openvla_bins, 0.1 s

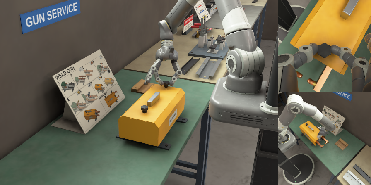R 133 -53 1701, -4 99 -16, -99 -6 -12, 25, tips 0 -26 175, 30 94 176, 0 22 177, -30 95 176. Base. Camera 851, 0 -91 -42

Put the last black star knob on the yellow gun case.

129 128 129 128 128 128 17 128 128 128 128 128 128 128 128 128 128 128 128 128 128 128
